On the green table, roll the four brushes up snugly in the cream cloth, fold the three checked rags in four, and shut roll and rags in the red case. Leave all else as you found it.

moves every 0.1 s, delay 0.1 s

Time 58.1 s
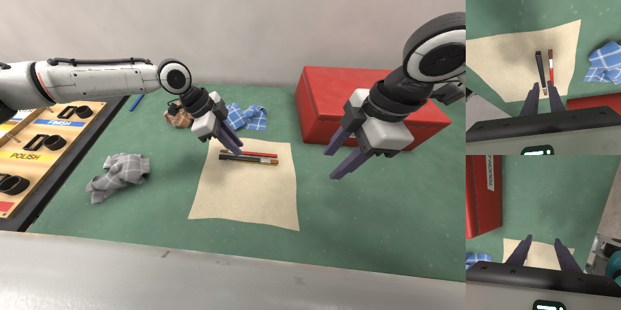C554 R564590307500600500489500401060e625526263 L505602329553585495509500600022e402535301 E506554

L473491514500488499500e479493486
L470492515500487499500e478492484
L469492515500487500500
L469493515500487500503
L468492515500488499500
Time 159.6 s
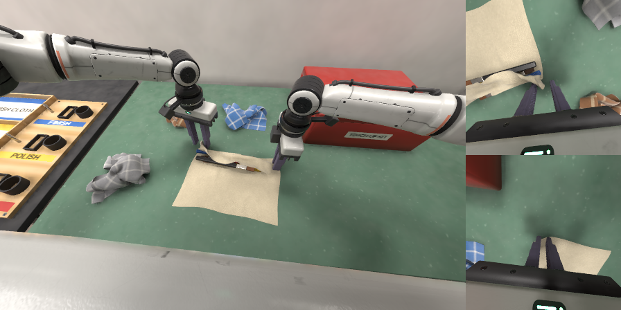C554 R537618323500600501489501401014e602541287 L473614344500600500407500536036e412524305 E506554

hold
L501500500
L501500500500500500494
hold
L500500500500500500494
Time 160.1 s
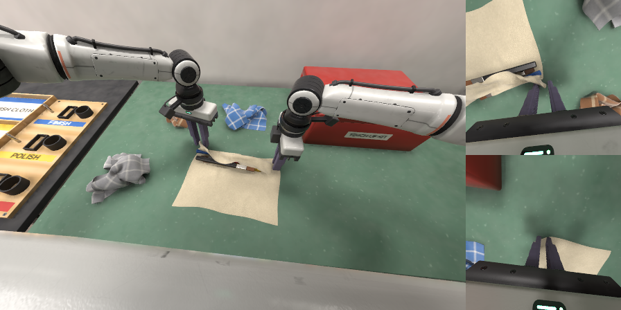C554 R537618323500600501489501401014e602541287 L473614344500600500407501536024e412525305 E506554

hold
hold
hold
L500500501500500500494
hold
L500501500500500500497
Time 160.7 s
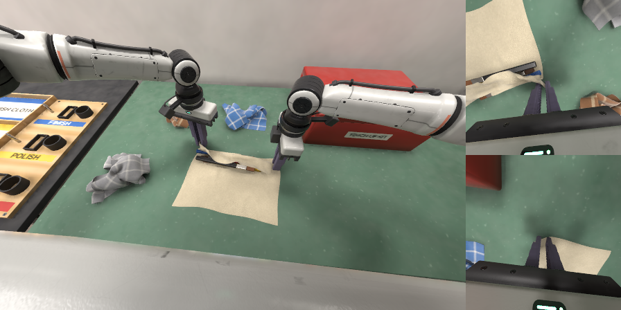C554 R537618323500600501489501401014e602541287 L473614344500600500407501536012e412525305 E506554

L500501500
hold
hold
L500500500500500500497
hold
hold
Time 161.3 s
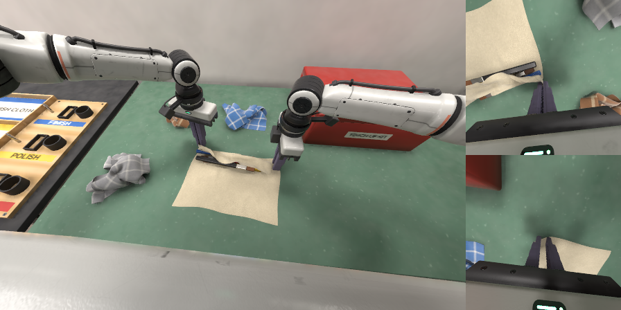C554 R537618323500600501489501401014e602541287 L473614344500600500407501536002e412525305 E506554

hold
L501500501500500500497
hold
L500500500
L500501500500500500504
hold
L500500500
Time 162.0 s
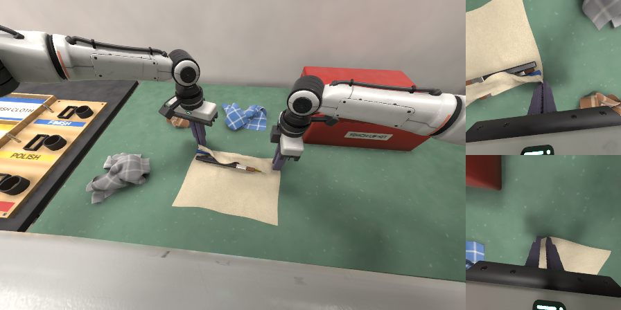C554 R537618323500600501489501401014e602541287 L473614344501600500407501536002e412525305 E506554

hold
L500500500
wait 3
L500500504
L500500507
L500499509
L500499509
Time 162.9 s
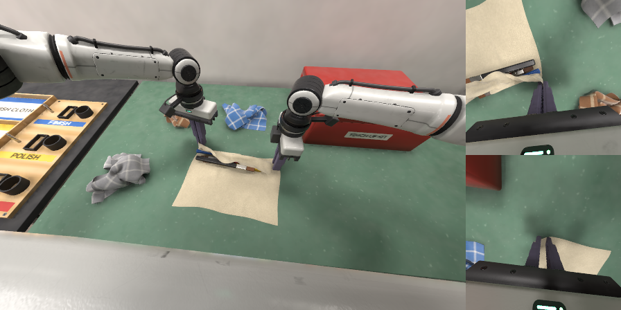C554 R537618323500600501489501401014e602541287 L473614346501600500407501536002e413525305 E506554

L500499509e506497502
L500499509
L500499509
L500500508500500501500
L500499509
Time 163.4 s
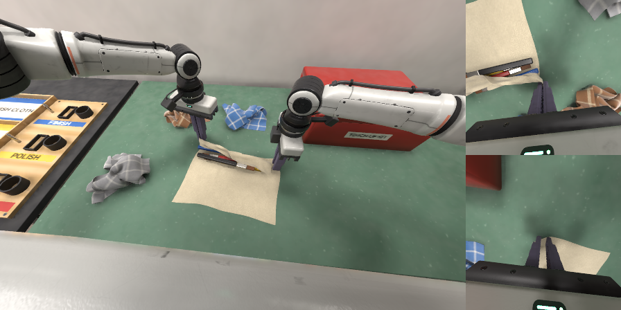C554 R537618323500600501489501401014e602541287 L472614351500600500407501536002e415525306 E506554

L500499509
L500499509
L500499509
L500499509501501500500
L500499508
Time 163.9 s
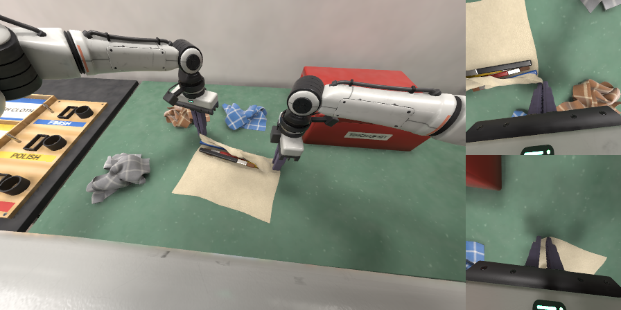C554 R537618323500600501489501401014e602541287 L472613355500600500407500536002e418526307 E506554

L500500505
hold
hold
hold
hold
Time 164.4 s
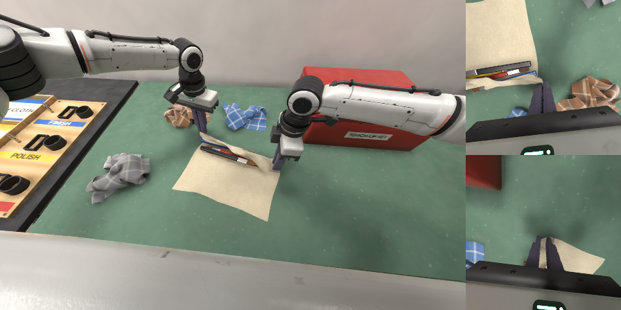C554 R537618323500600501489501401014e602541287 L472613357500600500407500537002e419526308 E506554

hold
hold
hold
hold
hold
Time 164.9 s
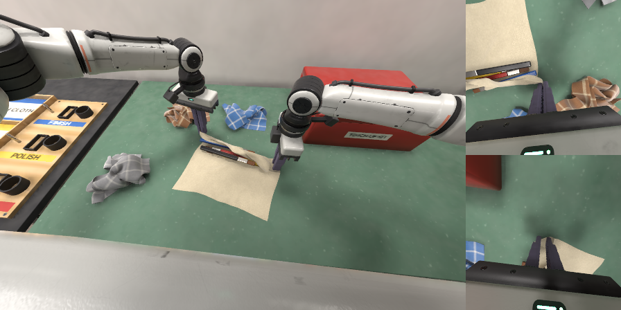C554 R537618323500600501489501401014e602541287 L472613357500600500407500537002e419526308 E506554

hold
hold
hold
hold
hold
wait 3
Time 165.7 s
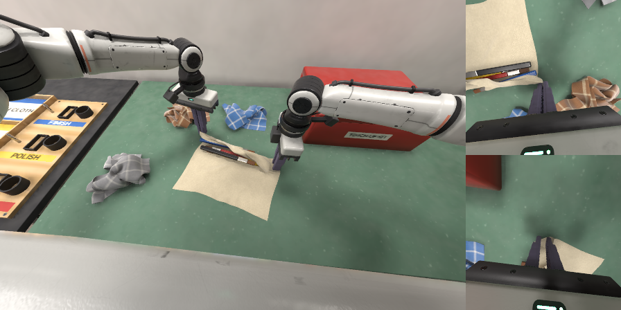C554 R537618323500600501489501401014e602541287 L472613357500600500407500537002e419526308 E506554

hold
hold
R501495500
R501490499
R501485500
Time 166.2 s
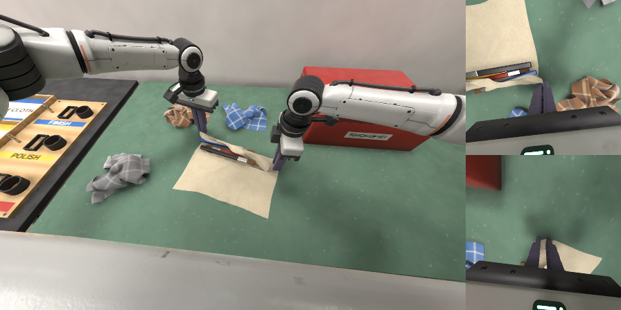C554 R537617323500600500489500401014e602541287 L472613357500600500407500537002e419526308 E506554

R500484500
R497485500
R492487499
R485490498
R479493498499500500503
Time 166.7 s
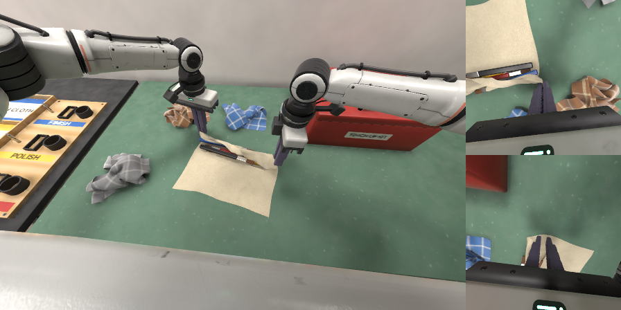C554 R535609323500600500489500401014e602537287 L472613357500600500407500537002e419526308 E506554

R474496498
R470498497500500500505
R468499496
R468499497500500500505e474497511
R468499497
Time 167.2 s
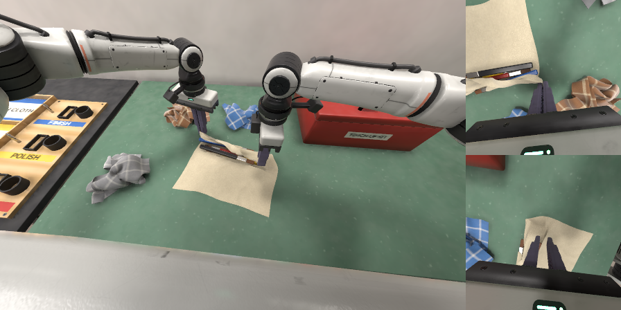C554 R521607321500600500489500401019e590537293 L472613357500600500407499537002e419526308 E506554

R468498497
R469498496
R469499496500500500503
R468499497
R469499497
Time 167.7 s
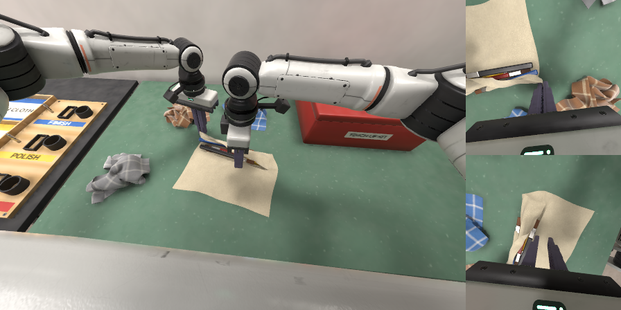C554 R503606319501600499489499401023e575536298 L472613357500600500407499537002e419526308 E506554

R472500497
R476502498
R483506498e487500500
R490509499
R496512500
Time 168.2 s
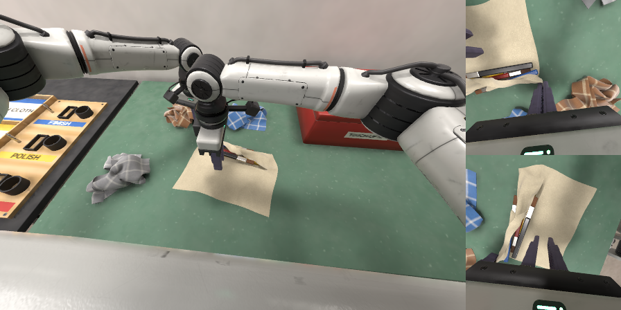C555 R490608317501600499489499401023e562538299 L472614357500600500407500537002e419526308 E506554

R499514500
R500514500
R500514500
R500514500
R500513500
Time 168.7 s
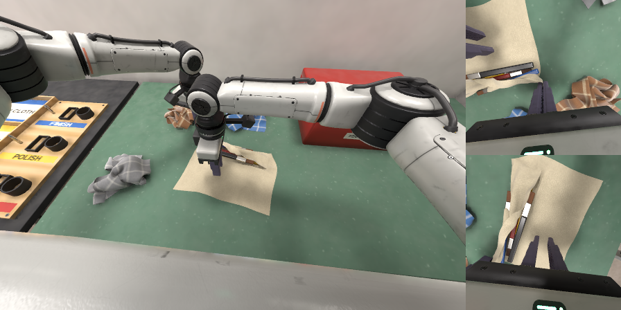C554 R488615318501600499489499401023e560542299 L472614357500600500407500537002e419527308 E506554

R500508500
R500503500
hold
hold
hold
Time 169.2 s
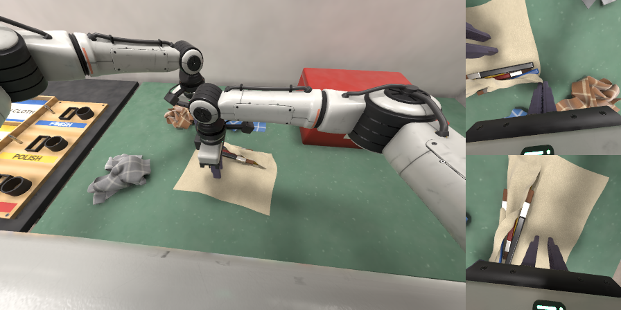C554 R488619318501600499489499401023e560544299 L472614357500600500407500537002e419527308 E506554

R500501500
R500502500
R500503500
R500504500
hold
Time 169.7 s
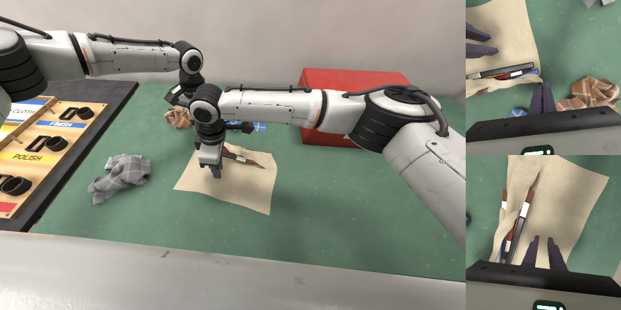C554 R488619318501600500489500401023e560544299 L472614357500600500407500537002e419527308 E506554

R500505500
hold
hold
hold
R500504500
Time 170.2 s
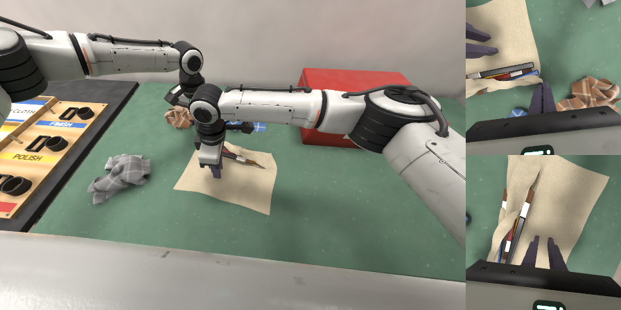C554 R488619318501600500489500401023e560544299 L472614357500600501407499537002e419527308 E506554

hold
hold
hold
L500500501
L499500503
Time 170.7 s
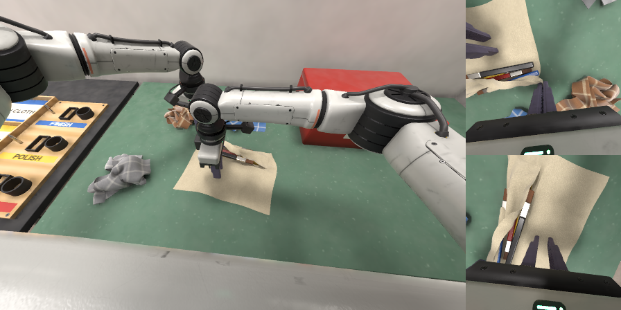C554 R488619318501600500489500401023e560544299 L472614357500600500407500537002e419527308 E506554

L498501504
L498502504
L498501504
L498501504
L498501504
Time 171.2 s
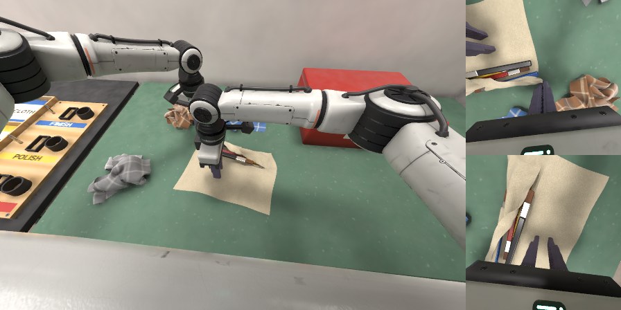C554 R488619318501600500489500401023e560544299 L471615359500600500407500537002e419528308 E506554

L498501504
L499501504499499500500
L499502504
L498502504500500500500
L498501504
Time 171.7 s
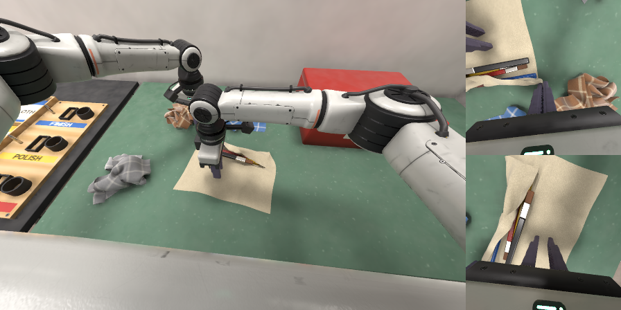C554 R488619318501600500489500401023e560544299 L471615361500600500407500536002e421529308 E506554

L498501505
L498501504
L498501504
L498501505
R500505500 L498501505
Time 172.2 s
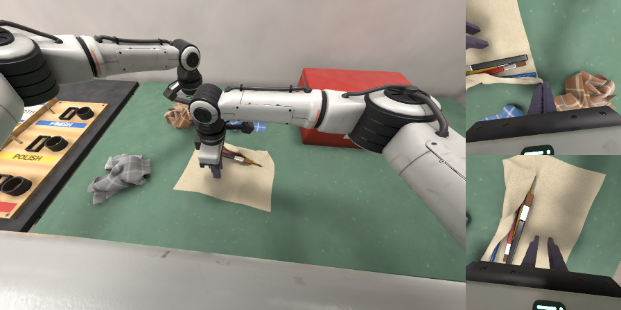C554 R488619318501600500489500401023e560544299 L470615363500600500407500537002e421529309 E506554

L498501504
L498501504
L498501505
L498501504
L499501503
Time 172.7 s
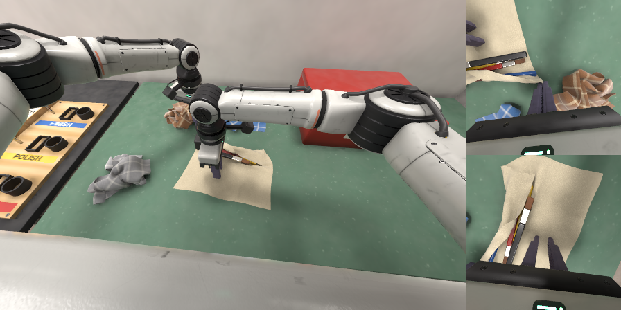C554 R488619318501600500489500401023e560544299 L469616365500600500407500537002e422530309 E506554

hold
hold
hold
hold
hold
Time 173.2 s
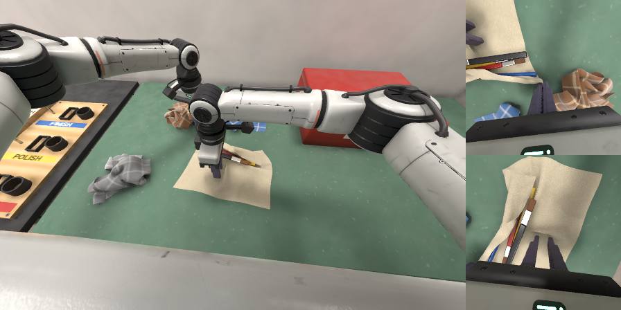C554 R488619318501600500489500401023e560544299 L468616365500600500407500537002e422531309 E506554

hold
hold
L499501501
hold
hold
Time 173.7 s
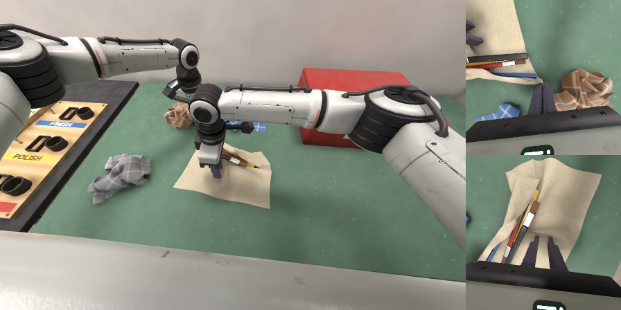C554 R488619318501600500489500401023e560544299 L468616365500600500407500537002e422531309 E506554

hold
hold
hold
hold
hold
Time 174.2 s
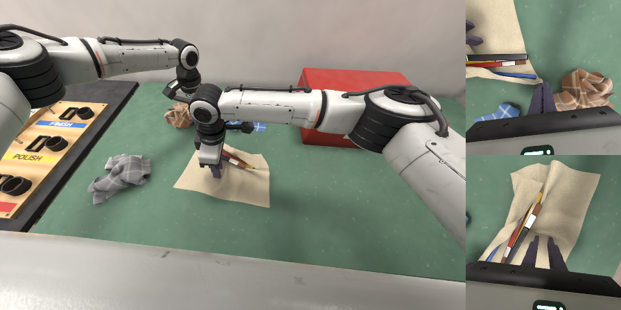C554 R488619318501600500489500401023e560544299 L468616365500600500407500537002e422531309 E506554

hold
hold
hold
hold
hold
L500500502
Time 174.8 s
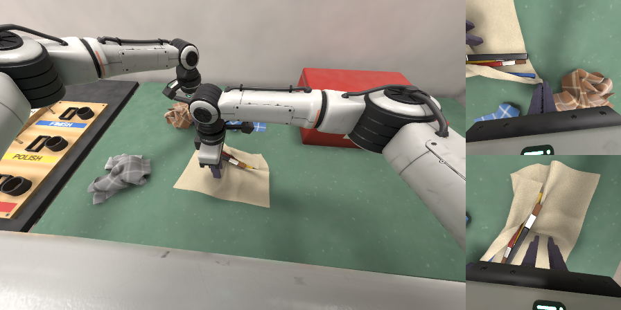C554 R488619318501600500489500401023e560544299 L468616365500600500407500537002e422531309 E506554

L500501503
L500501503
L499501504
L499500504
L499500504
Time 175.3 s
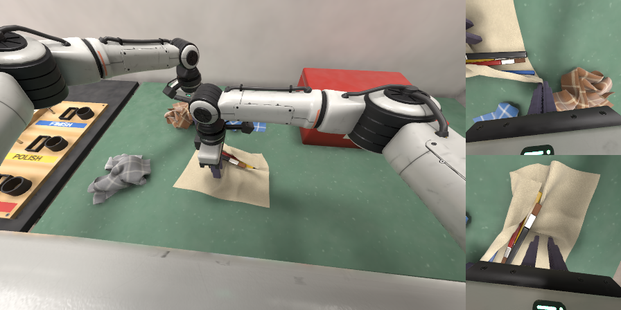C554 R488619318501600500489500401023e560544299 L468616367500600500407500536002e423531309 E506554

L499501504
L499501504
L499500504
L499500504
L499501504
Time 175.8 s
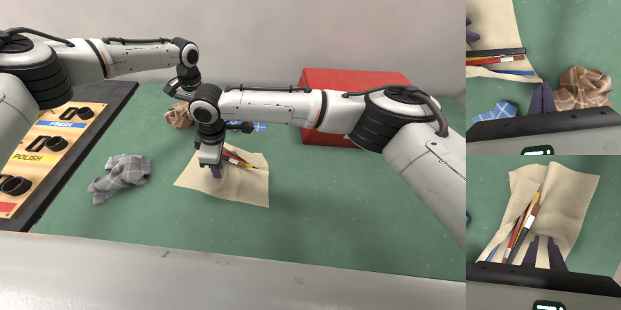C554 R488619318500600500489500401024e560544299 L468616368500600500407500537002e425532310 E506554

L499501505
L499500505
L499500504
L500501503
L499501504
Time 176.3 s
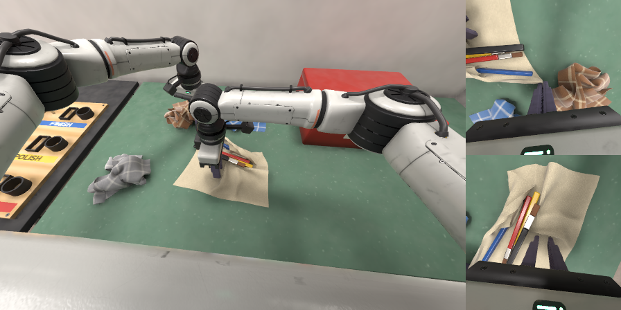C554 R488619318500600500489500401024e560544299 L468616370500600500407500536002e426532310 E506554

hold
L499500502
hold
hold
hold
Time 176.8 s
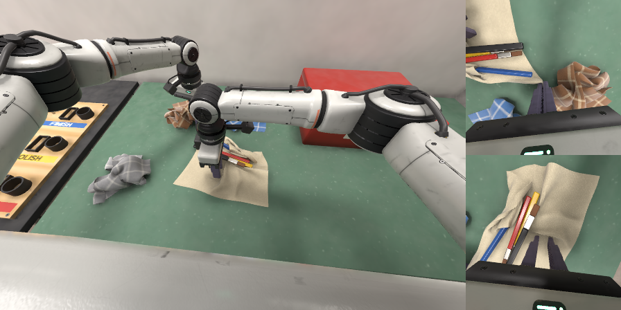C554 R488619318500600500489500401024e560544299 L468616371500600500407500537002e427533310 E506554

hold
hold
hold
hold
hold
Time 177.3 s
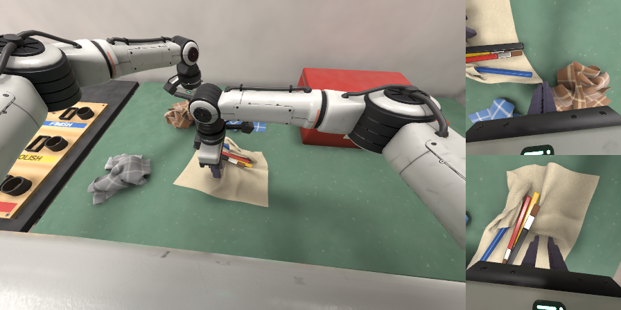C554 R488619318500600500489500401024e560544299 L468616371500600500407500537002e427533310 E506554

hold
hold
hold
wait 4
L500502501
L500503500
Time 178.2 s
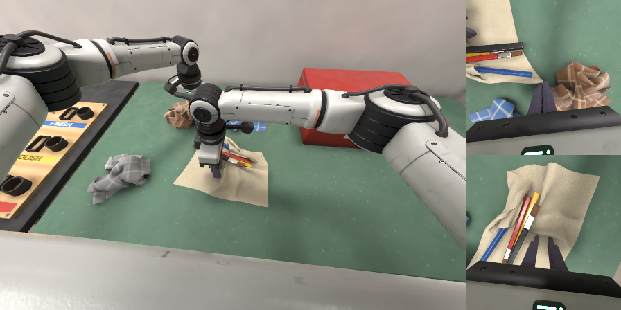C554 R488619318500600500489500401024e560544299 L468616371500600500407500537002e427533310 E506554

L500504499
L500504499501500499510
L500502500500500499509
L499501501500500500500
hold
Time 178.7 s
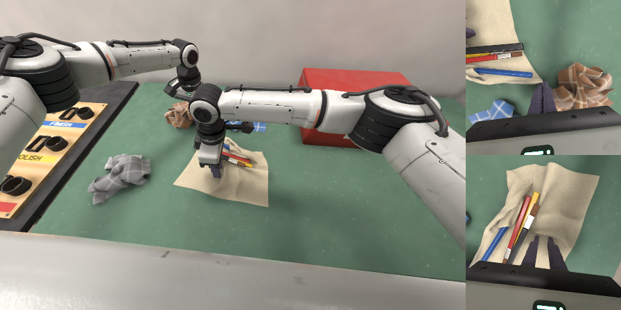C554 R488619318500600500489500401024e560544299 L468618370501600500407501537002e426533310 E506554

hold
hold
L501500500500500500511
hold
hold
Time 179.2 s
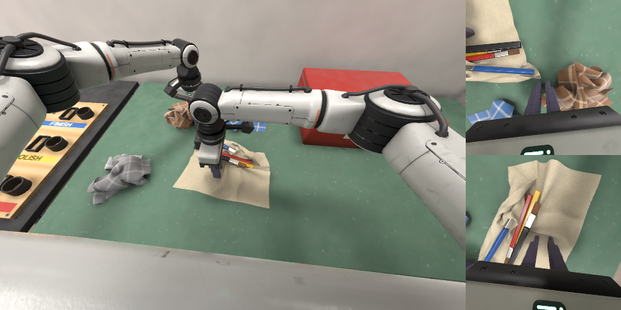C554 R488619318500600500489500401024e560544299 L468618370500600500407500536011e426533310 E506554

hold
hold
hold
hold
hold
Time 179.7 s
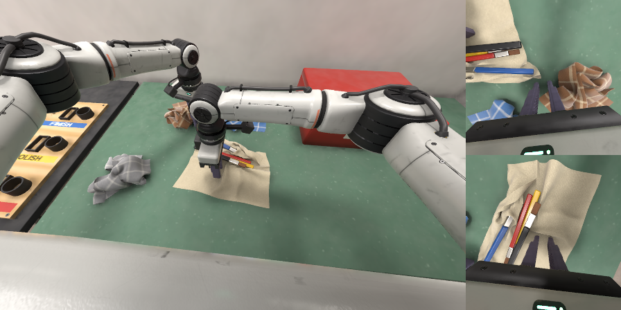C554 R488619318500600500489500401024e560544299 L468618370500600500407500537022e426533310 E506554

R501497499 L500494500500502500503
R501489499499500500497 L500487500500503500505
R500482500 L500483499500503500500
R501480500 L500483498500504500508e499488500
R503482501 L501485499500504500500
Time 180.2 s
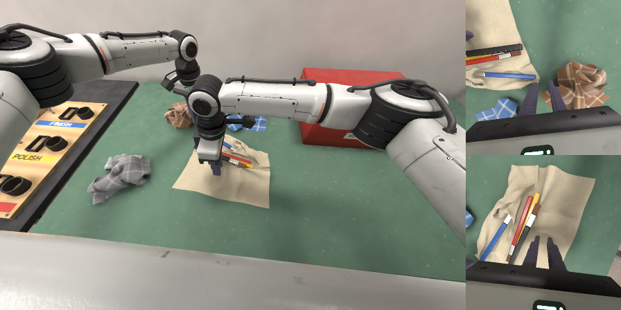C554 R488614318500600499489499401021e561542299 L468612370500600500409500541030e425531309 E506554

R506485501500501500500 L502488498499505500500
R511489502500502500500 L502492496499510500500
R517493503500504500500 L503495495500516500500
R522496503500504500500 L504497495500518500500
R525497504500504500500 L505499494500519500500
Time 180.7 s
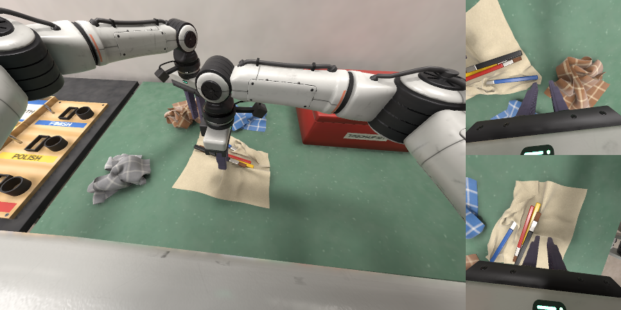C554 R494607319500600499485499401021e566539299 L469607368500600500418500558030e424527309 E506554

R525498504500504500500e522496497 L505500493500519500500
R525499504500504500500e520495497 L505500493500519500500
R525499504500505499500 L505500493500519500500e500496500
R526498504499505500500 L506500493500518500500e500496500
R525497504499504500500 L506499493500518500500
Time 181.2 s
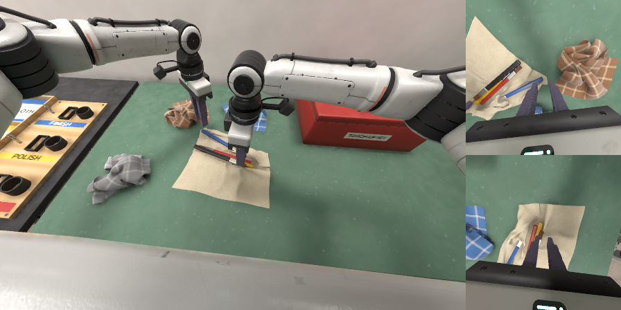C555 R508606321500600500476500403021e578537297 L472606364500600500444500583030e423526309 E506554

R525499504500504500500 L505501492500519500503
R525499504500504500500 L505501493500519500500
R526498504500504500500 L505500493500518500500
R526498504500504499500 L505500493500518500500
R525498504500505499500 L505500493500519500500
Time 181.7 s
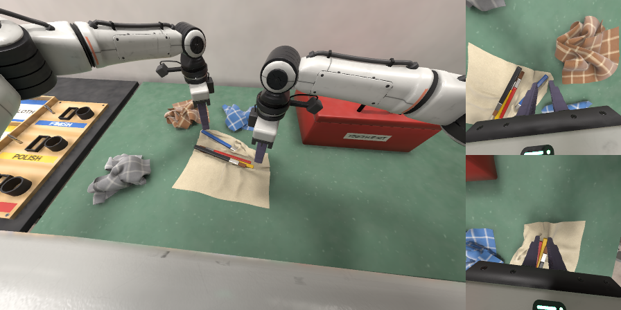C554 R522605323499600500469499405021e590537293 L475606360500600500477500597032e422526308 E506554

R525498504500505500500 L505500493499519500500
R523498504500504500500 L505500493499518500500e501498500
R514499502 L505500493500518500500e500498500
L505499493500519500500e499497499
R501500500 L505500493500519500500
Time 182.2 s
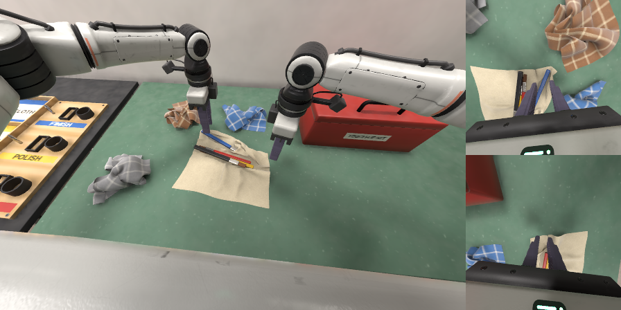C554 R533604325500600500463500407021e599536289 L478606357500600500513500599033e422526308 E506554

L506500493500519500500
L506500493500518500500
L505500493500518500500
L504500493500519500500
L504500494500517500500
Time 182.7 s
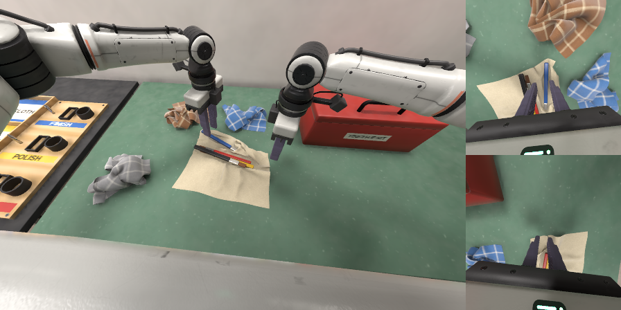C554 R533604325500600500463500407021e599536289 L481606353499600500547500588033e422526308 E506554

L503500496500510500500
hold
hold
hold
R495505505500500500497 L504504500
R491510510 L508508499499500499497
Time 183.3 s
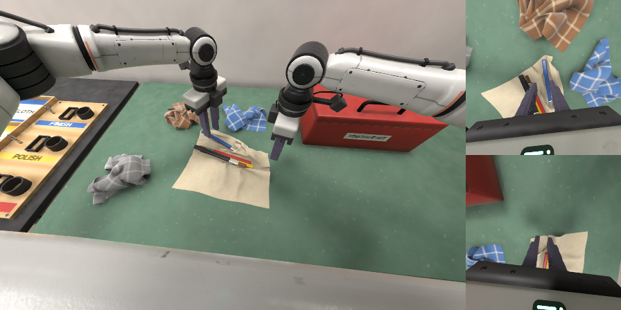C554 R533604325500600500463500407021e599536289 L482606351499600500558500581033e422527308 E506554

R491512512 L509511499
R491511512 L509510499
R491511511 L510510499
R491511510501500500497 L508510500
R494511506 L505509500500499500500
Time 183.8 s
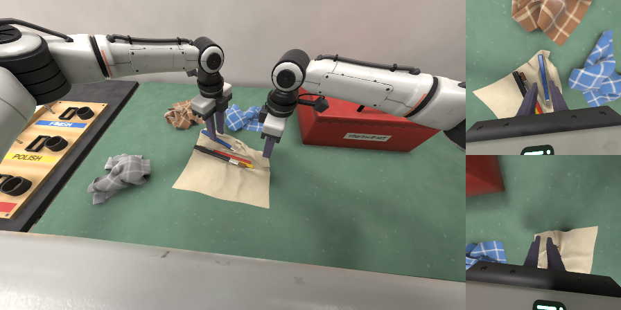C554 R528610331500600499463499407018e592539292 L487611351500600499558500581030e425530309 E506554

R498510502 L502508499
R500510500 L500507499500500500497
R500510500 L500507500500500500497
R500510500 L500507501
R500509500 L500507500
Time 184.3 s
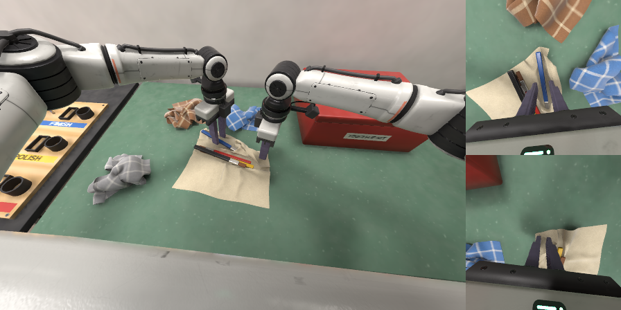C554 R527616332500600500463500407015e590542293 L488616351500600499557501582030e427532310 E506554

R500506500
hold
hold
hold
hold
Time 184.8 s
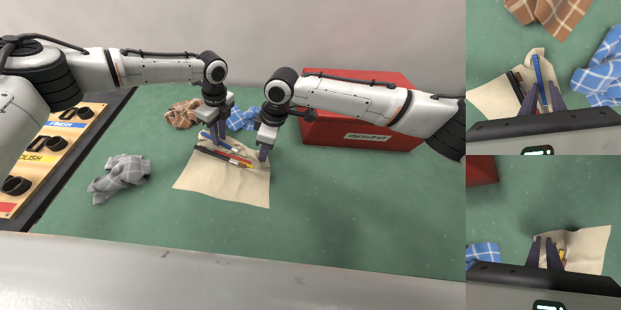C554 R527618332500600500463500407015e590544293 L488618351500600499557501582027e427533310 E506554

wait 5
R501501500 L500500499500500500494
R501502500
R500502500 L500500500
R500502500 L500500501500500500494
R500502500
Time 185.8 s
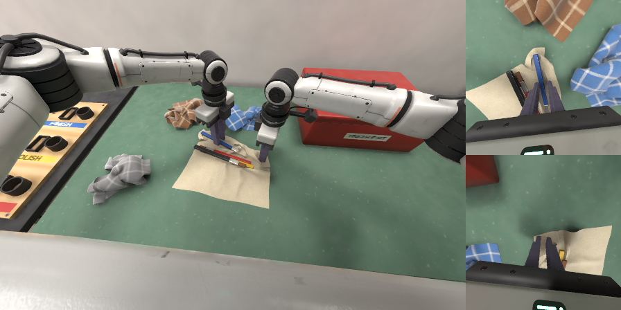C554 R527619332500600500463500407015e590544293 L488617351500600499557501582015e427533310 E506554

R500502500 L500500500500500500495
hold
L500500500500500500496
hold
L500500500500500500496
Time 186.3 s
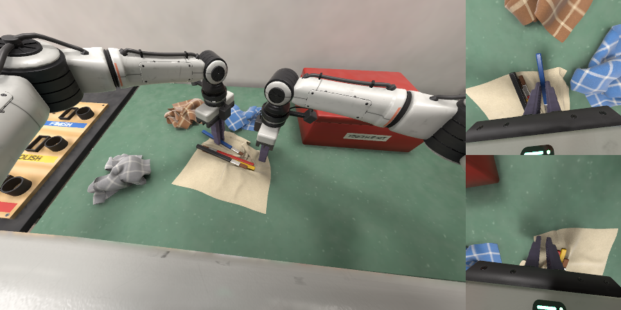C554 R527619332500600500463500407015e590544293 L488617351500600499557501582012e427533310 E506554

hold
hold
hold
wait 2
L498500502
L496499503
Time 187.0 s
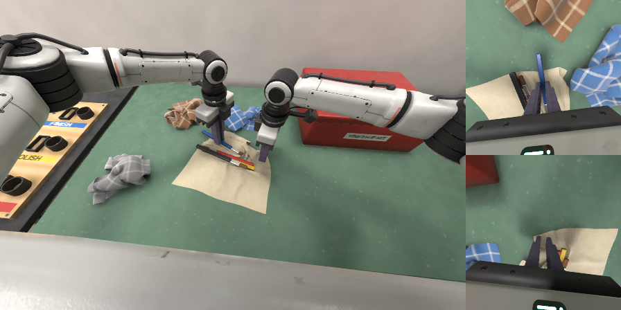C554 R527619332500600500463500407015e590544293 L488617351500600499557500582012e427533310 E506554

L495499504
L495499504
L495499503
L496499503
L496499504
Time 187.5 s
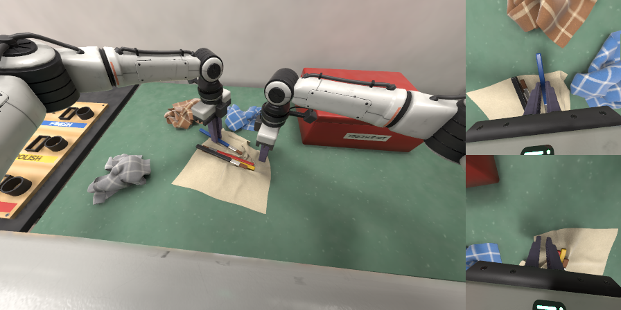C554 R527619332500600500463500407015e590544293 L485617352500600499557501582012e426533310 E506554

L496499504
L495499503
L495499503
L495499504
L495499504
